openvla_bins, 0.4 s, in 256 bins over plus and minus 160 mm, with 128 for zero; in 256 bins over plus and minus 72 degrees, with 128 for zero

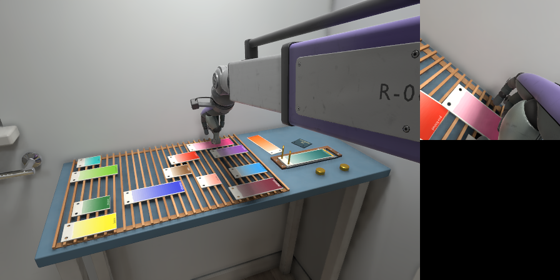R 1 -2 796, 2 91 42, -33 -39 86, 29, tips 16 15 108, 15 81 108, 7 36 86, -9 31 78, -18 32 70. Base. Camera 396, -1 -89 -45

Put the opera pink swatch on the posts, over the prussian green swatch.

119 133 132 131 128 128 44 128 136 127 129 120 127 128 128 127 128 128 126 129 128 126 128 128 128
